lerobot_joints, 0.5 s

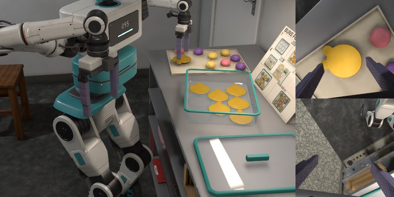R joints 2 110 20 116 -62 100 -148, 324 -391 271, 0 0 -100, 0 100 0, 128. L joints 98 136 -102 126 82 -89 -1, 138 534 57, 0 -1 -100, -14 99 -1, 103. Torso joints 334. Base. Camera 1018 -1239 901, -46 74 -49, 85 53 0
{"right_j1.pos": 2.2, "right_j2.pos": 109.7, "right_j3.pos": 19.6, "right_j4.pos": 116.2, "right_j5.pos": -62.4, "right_j6.pos": 99.6, "right_j7.pos": -148.3, "right_grip.pos": 100, "left_j1.pos": 98.3, "left_j2.pos": 136.0, "left_j3.pos": -101.6, "left_j4.pos": 126.4, "left_j5.pos": 82.3, "left_j6.pos": -88.7, "left_j7.pos": -0.6, "left_grip.pos": 81, "t1.pos": 334.3, "forward.pos": 0.0, "left.pos": 0.0, "turn_left.pos": 0.0}

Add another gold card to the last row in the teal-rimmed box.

{"right_j1.pos": 2.2, "right_j2.pos": 109.7, "right_j3.pos": 19.6, "right_j4.pos": 116.2, "right_j5.pos": -62.4, "right_j6.pos": 99.6, "right_j7.pos": -148.3, "right_grip.pos": 100, "left_j1.pos": 97.8, "left_j2.pos": 135.7, "left_j3.pos": -105.7, "left_j4.pos": 126.2, "left_j5.pos": 79.6, "left_j6.pos": -85.2, "left_j7.pos": -1.0, "left_grip.pos": 81, "t1.pos": 334.3, "forward.pos": -0.1, "left.pos": 0.0, "turn_left.pos": 0.0}
